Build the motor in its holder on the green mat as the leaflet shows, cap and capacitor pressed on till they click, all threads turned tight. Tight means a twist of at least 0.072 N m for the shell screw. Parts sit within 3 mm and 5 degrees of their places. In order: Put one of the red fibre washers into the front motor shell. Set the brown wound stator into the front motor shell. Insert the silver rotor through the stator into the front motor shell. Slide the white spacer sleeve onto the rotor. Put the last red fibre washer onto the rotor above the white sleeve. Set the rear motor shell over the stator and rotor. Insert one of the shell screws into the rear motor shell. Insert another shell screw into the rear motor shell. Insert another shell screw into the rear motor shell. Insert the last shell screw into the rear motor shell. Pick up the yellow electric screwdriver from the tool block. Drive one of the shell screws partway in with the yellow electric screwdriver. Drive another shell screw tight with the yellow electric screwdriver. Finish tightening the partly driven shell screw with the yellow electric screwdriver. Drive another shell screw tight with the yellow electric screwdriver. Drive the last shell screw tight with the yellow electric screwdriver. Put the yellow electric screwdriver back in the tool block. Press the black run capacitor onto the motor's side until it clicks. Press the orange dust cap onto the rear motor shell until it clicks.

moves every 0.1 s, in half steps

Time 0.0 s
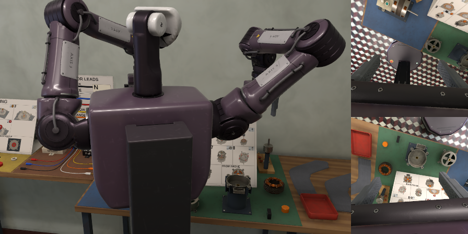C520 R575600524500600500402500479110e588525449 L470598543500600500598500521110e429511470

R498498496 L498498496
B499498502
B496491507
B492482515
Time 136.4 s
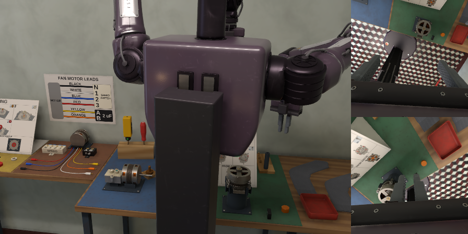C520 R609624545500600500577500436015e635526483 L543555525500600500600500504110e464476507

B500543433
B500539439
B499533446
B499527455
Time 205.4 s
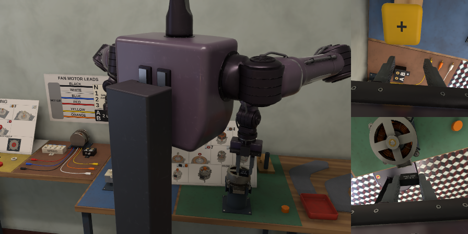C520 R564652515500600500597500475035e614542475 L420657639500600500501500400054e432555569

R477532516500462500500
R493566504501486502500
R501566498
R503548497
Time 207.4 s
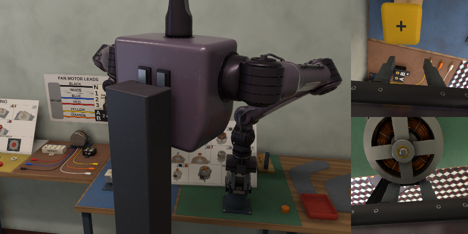C520 R562671517500600500599500484035e608553482 L420657639500600500501500400054e432556569

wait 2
R499506498
R499502498
R499498498
R499494498
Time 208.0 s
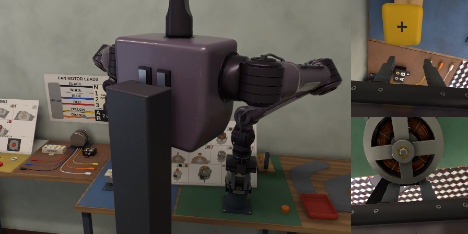C520 R562671517500600500599500484035e608553482 L420657639500600500501500400054e432556569

hold
hold
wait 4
R499496498500500500510
R499498498500500500508
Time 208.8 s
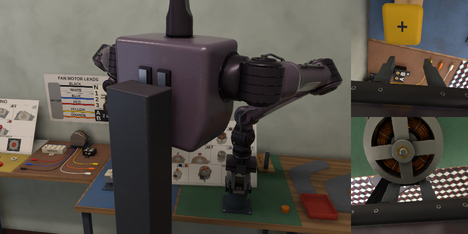C520 R562671517500600500599500484035e608553482 L420657639500600500501500400054e432555569

hold
R499496498502500499500
hold
hold
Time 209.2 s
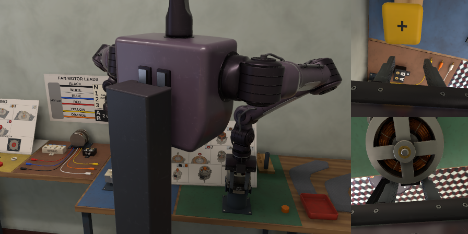C520 R562670517500600500599500484043e608553482 L420657639500600500501500400054e432555569

hold
hold
hold
R499478496
R499452496
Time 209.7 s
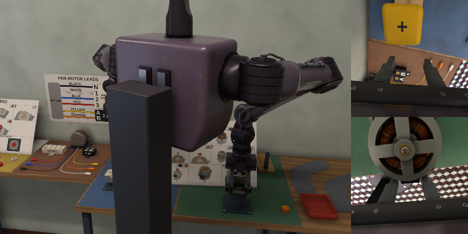C520 R562667517500600500599500484043e609552482 L420657639500600500501500400054e432555569

R501432498
R506426492
R522444475500504500500
R545474461500506500497
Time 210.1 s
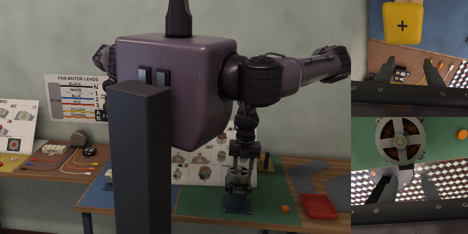C520 R565654514501600501598500482043e613543477 L420657639500600500501500400054e432555569

R570508469498508501500
R584534490498510501500e529524453
R589546509500512500500e521536461
R588548520502514499500e513536472
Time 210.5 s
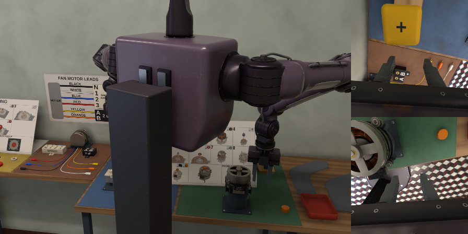C520 R584661513500600500597500474040e619547466 L420657639500600500501500400054e432555569

R587546524500512500500e506542482
R584546527500512500500e498536499
R581552524502512499500
R577558523502510499500
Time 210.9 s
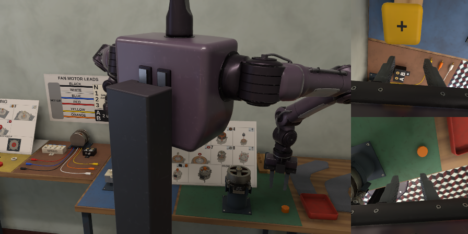C520 R602673519500600500594500466040e620554464 L420657639500600500501500400054e432556569

R566566522502510499500
R550570518502508499500
R529560509
R511544501
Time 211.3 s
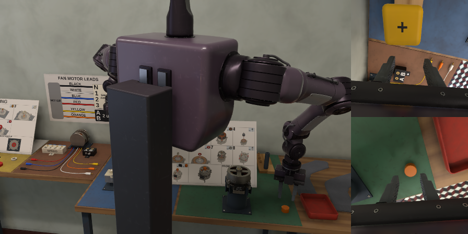C520 R612687523500600500592500462040e616564469 L420657639500600500501500400054e432555569

R503522497
hold
hold
hold
hold
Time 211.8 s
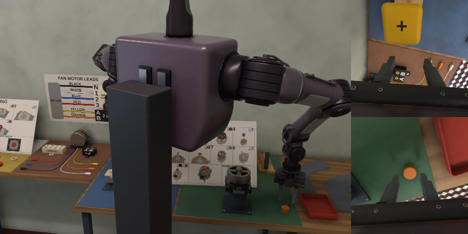C520 R612689523500600500592500462040e615566469 L420657639500600500501500400054e432555569

hold
R499498498
R499498498
R499498498
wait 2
R500504494
R500510492498500501500
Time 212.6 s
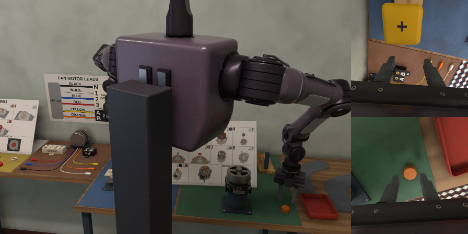C520 R612689523500600500592500462040e614566469 L420657639500600500501500400054e432555569

hold
R499504496
R499514496
R499528496
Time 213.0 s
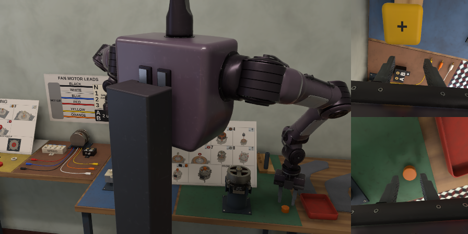C520 R612691522500600499592500462040e613568470 L420657639500600500501500400054e432555569

R501530496
R499526498
R499518498
R499512498
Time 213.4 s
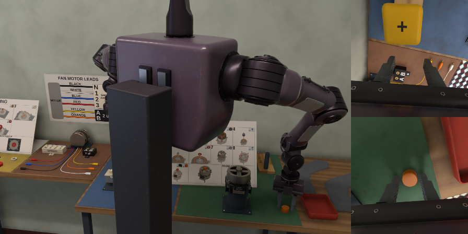C520 R612698522500600499592500462040e611572472 L420657639500600500501500400054e432555569

R501506498
hold
hold
R499498496502500499460
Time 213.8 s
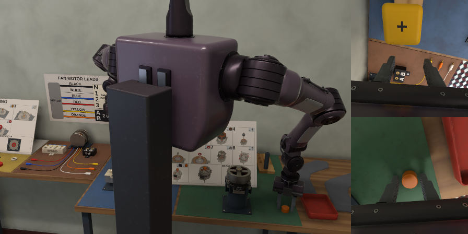C520 R612699522500600499592500462040e610573472 L420657639500600500501500400054e432555569

hold
R501498498
hold
hold
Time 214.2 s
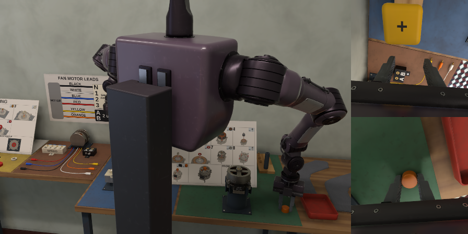C520 R612698522500600500592500462029e610573472 L420657639500600500501500400054e432555569

hold
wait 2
R499478496
R499454496
R501434498
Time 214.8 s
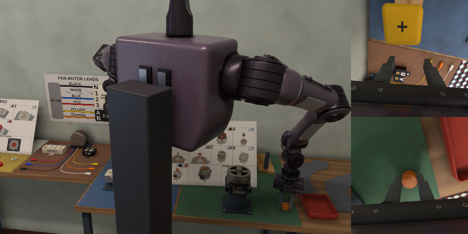C520 R612694522500600500592500462028e613569470 L420657639500600500501500400054e432555569

R499422496
R493410498e522442490
R485406500
R472408503
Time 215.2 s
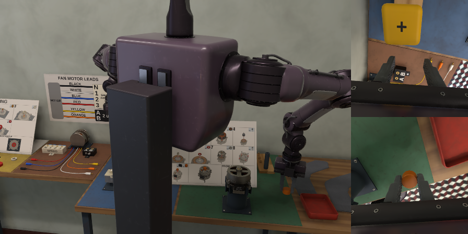C520 R610675523500600501592500462028e619556465 L420657639500600500501500400054e432556569

R454416506
R436432509
R423448512
R413458515
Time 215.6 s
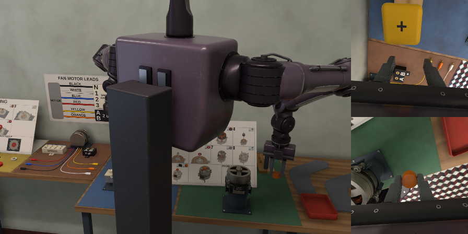C520 R597659525500600500592500461028e619549466 L420657639500600500501500400054e432556569

R409460516
R409462516e472488551
R411464516
R412472513
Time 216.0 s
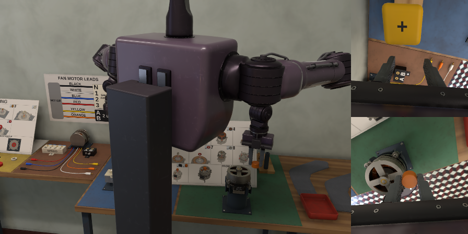C520 R577651530500600500592500461028e614547475 L420657639500600500501500400054e432555569

R420486511
R448508506
R476524502
R494518500
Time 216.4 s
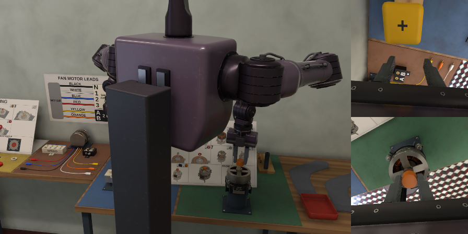C520 R564652532500600500592500462028e609549482 L420657639500600500501500400054e432555569

R501506498
hold
R501498496500502500500
R499498496
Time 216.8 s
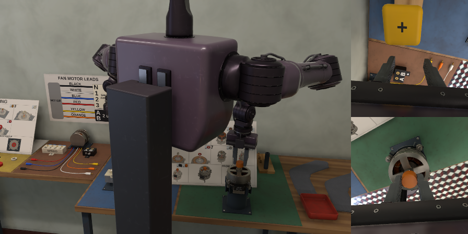C520 R565653532500600500592500461028e609550482 L420657639500600500501500400054e432555569

hold
R499500498
R499506498
R499512498
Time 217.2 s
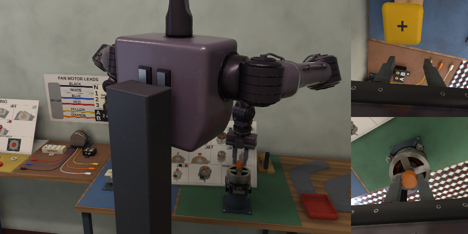C520 R564653532500600500592500461028e608550483 L420657639500600500501500400054e432555569

R499514498
R499512496
R501510496
R501510496
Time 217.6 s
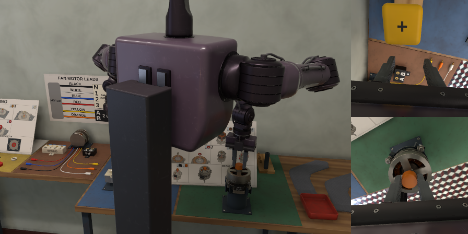C520 R564656532500600500592500461028e608552483 L420657639500600500501500400054e432555569

R501514496
R501518496
R500520494
R498520494
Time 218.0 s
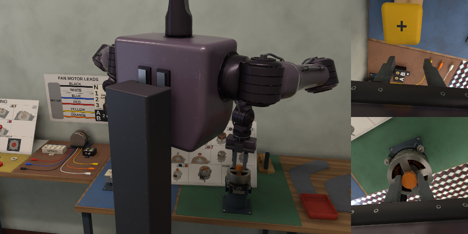C520 R564658532500600500592500461029e607553483 L420657639500600500501500400054e432556569

R499514496
R499516496
hold
hold
